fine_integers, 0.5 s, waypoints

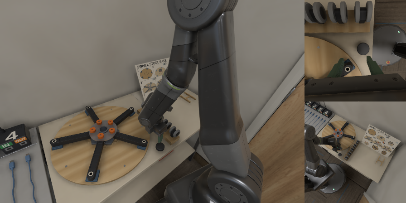R 391 62 83, 5 -14 -99, -95 -31 0, 62. Base. Camera 14 311 641, 69 -39 -61, -43 -90 9
39145,6195,8315,24657,-17970,1851,6175,0,0,0

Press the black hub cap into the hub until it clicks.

37031,3230,4595,24158,-18308,2142,6175,16,31,0
